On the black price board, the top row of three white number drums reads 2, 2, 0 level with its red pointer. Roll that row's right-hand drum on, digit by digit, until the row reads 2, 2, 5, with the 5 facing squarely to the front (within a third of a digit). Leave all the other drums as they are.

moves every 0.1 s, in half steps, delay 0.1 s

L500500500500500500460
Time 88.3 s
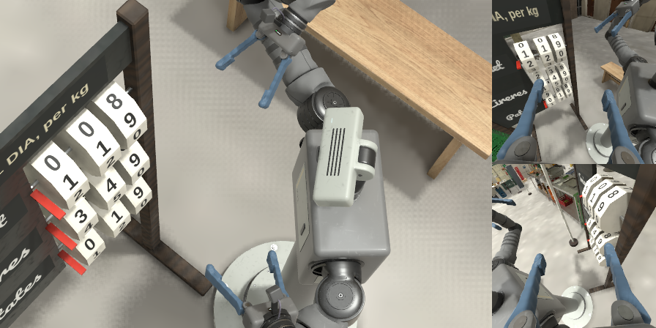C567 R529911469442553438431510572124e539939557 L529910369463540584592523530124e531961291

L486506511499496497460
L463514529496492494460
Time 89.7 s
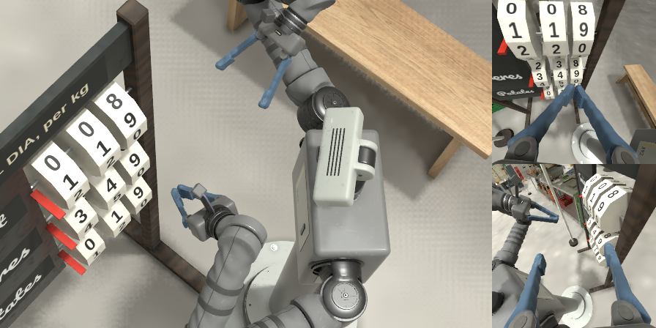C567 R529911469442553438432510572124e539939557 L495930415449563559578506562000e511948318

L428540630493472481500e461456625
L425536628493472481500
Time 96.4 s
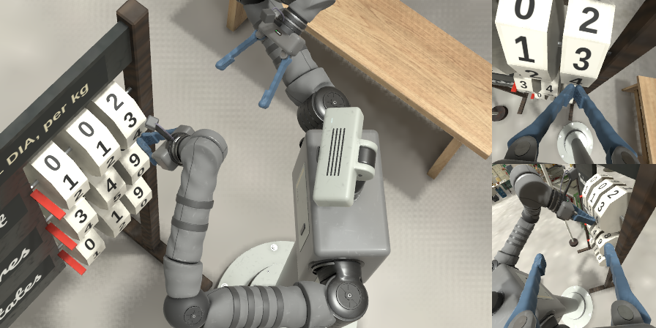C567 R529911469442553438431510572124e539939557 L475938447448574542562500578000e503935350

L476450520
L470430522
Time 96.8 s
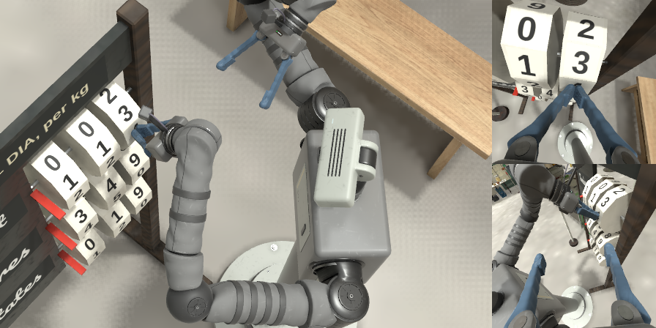C567 R529911469442553438431510572124e539939557 L472931450448575541562500578000e505930354

L500456500
L510472492
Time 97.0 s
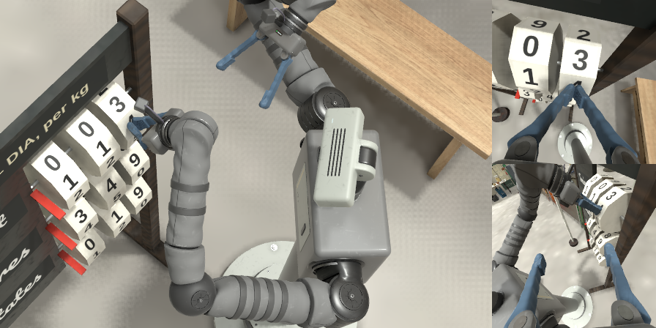C567 R529911469442553438432510572124e539939557 L470926451448575541562500578000e506926356

hold
hold
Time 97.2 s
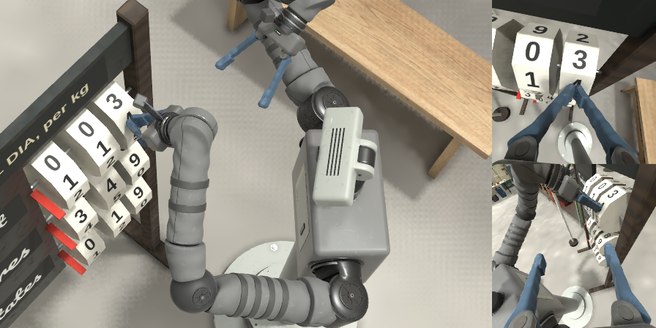C567 R529911469442553438432510572124e539939557 L470923451448575541562500578000e507924356

hold
hold
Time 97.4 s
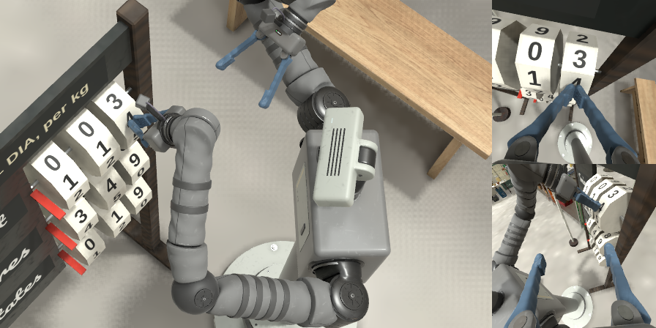C567 R529911469442553438432510572124e539939557 L471923450448575541562500578000e507923356

hold
L530498478500500500540e500502480
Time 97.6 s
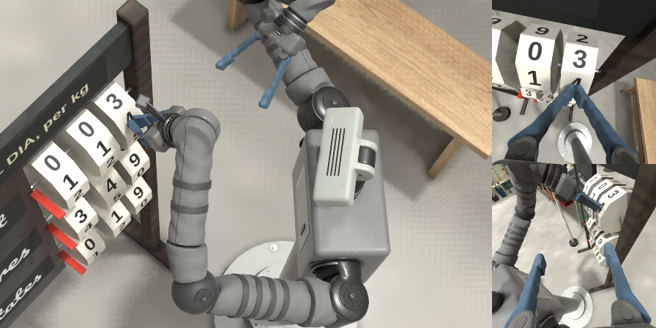C567 R529911469442553438431510572124e539939557 L471923450448575541562500578000e507923356

L560496455500500500540e504500458
L590494433500500500540e509498436
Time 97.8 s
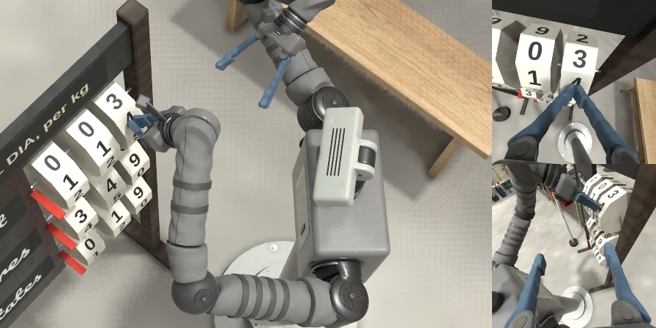C567 R529911469442553438431510572124e539939557 L472923450448575541562500578000e507923355

L601494423500500500540
L600496424500500500540
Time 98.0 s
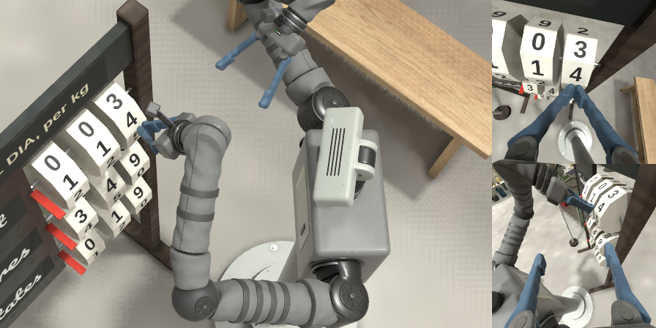C567 R529911469442552438431510572124e539939557 L478922445447574542562500578000e508923351

L593496430498500499540
L566498451498500499540
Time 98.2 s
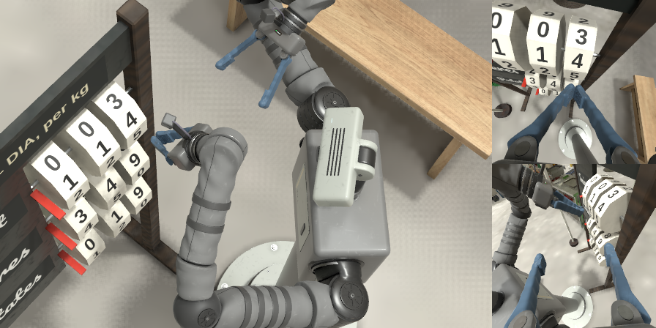C567 R529911469442552438431510572124e539939557 L486922439447574542562500578005e509923345

L538500473498500499540
L516502490499500497540
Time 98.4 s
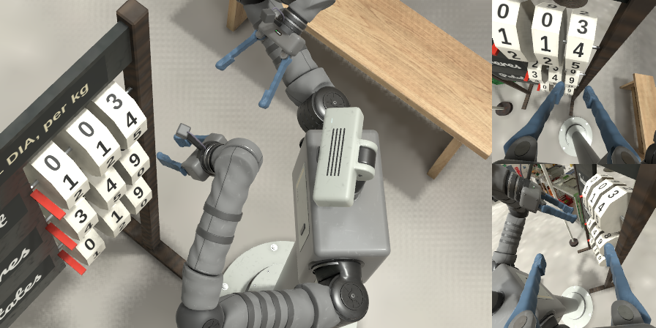C567 R529911469442552438431510572124e539939557 L493921434447574542562500578045e510922341

L503500497499500497540
L501500498501500498540
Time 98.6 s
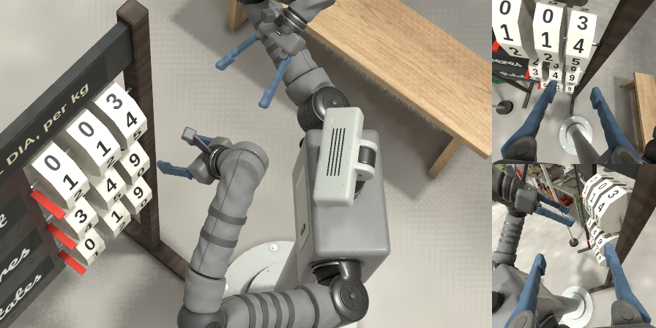C567 R529911469442553438431510572124e539939557 L494921433447574542562500578084e511921340

L500500500500500500500
hold
